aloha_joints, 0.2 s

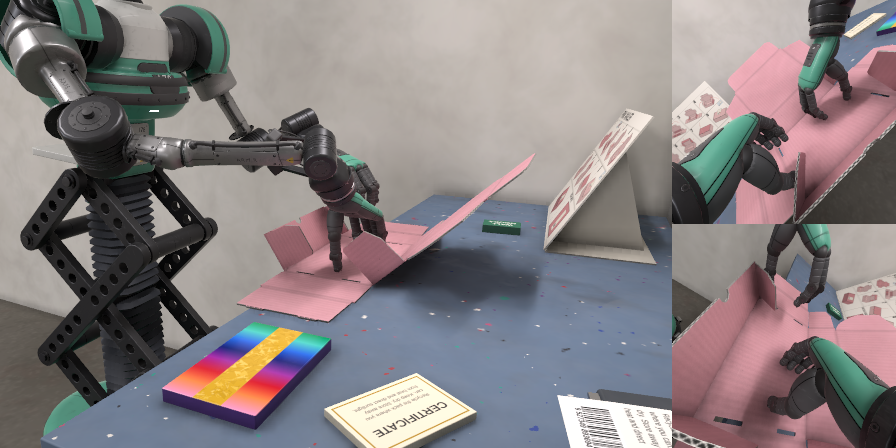R joints 55 23 -48 62 78 -69 -60, 576 -93 798, 1 0 -100, 20 98 0, 51, tips 15 13 125, 21 79 126, 4 80 126, -12 80 122, -27 82 109. L joints 24 23 -36 111 7 -63 28, 522 48 850, 24 -8 -97, -92 29 -26, 48, tips 14 -16 124, 21 -79 125, 4 -79 125, -12 -80 122, -28 -82 109. Torso joints 259. Base. Camera 890 -914 1089, -37 89 -25, 92 38 1
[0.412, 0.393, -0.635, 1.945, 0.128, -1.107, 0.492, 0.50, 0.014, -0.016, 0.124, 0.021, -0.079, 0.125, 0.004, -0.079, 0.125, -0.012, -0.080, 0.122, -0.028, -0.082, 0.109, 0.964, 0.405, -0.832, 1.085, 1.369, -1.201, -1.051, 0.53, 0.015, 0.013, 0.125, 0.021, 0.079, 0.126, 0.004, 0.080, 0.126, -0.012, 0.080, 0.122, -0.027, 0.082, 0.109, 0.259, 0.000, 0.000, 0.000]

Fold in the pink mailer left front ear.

[0.425, 0.289, -0.668, 1.900, 0.014, -1.254, 0.582, 0.49, 0.016, -0.017, 0.124, 0.021, -0.079, 0.125, 0.003, -0.079, 0.126, -0.012, -0.080, 0.122, -0.028, -0.082, 0.109, 0.954, 0.388, -0.833, 1.037, 1.375, -1.184, -1.091, 0.37, 0.012, 0.021, 0.124, 0.020, 0.081, 0.126, 0.004, 0.079, 0.126, -0.012, 0.080, 0.122, -0.027, 0.082, 0.109, 0.258, 0.000, 0.000, 0.000]
